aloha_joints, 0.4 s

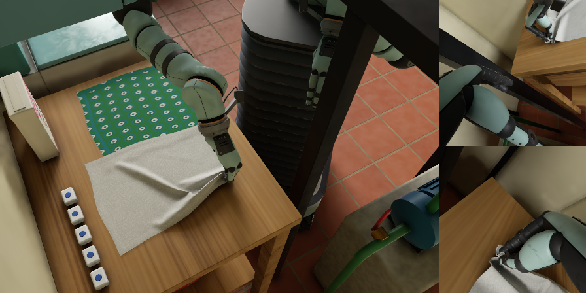R joints 38 37 -50 100 53 -65 38, 473 -82 29, 0 1 -100, 77 64 0, 0, tips 12 32 105, 18 42 105, 3 41 106. L joints 8 5 -53 143 87 153 154, 277 52 144, 0 0 -100, -100 0 0, 81, tips 13 10 103, 18 -89 104, 3 -89 105. Torso joints 258. Camera 904 21 783, -54 -16 -83, -28 96 0
[0.141, 0.085, -0.918, 2.493, 1.523, 2.665, 2.684, 1.00, 0.013, 0.010, 0.103, 0.018, -0.089, 0.104, 0.003, -0.089, 0.105, 0.663, 0.645, -0.878, 1.750, 0.926, -1.132, 0.663, 0.00, 0.012, 0.032, 0.105, 0.018, 0.042, 0.105, 0.003, 0.041, 0.106, 0.258]

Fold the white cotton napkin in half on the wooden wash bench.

[0.141, 0.086, -0.918, 2.493, 1.524, 2.665, 2.685, 1.00, 0.013, 0.010, 0.103, 0.018, -0.089, 0.104, 0.003, -0.089, 0.105, 0.569, 0.818, -0.823, 2.018, 0.976, -1.247, 0.791, 0.00, 0.014, 0.048, 0.099, 0.017, 0.031, 0.102, 0.004, 0.035, 0.103, 0.258]
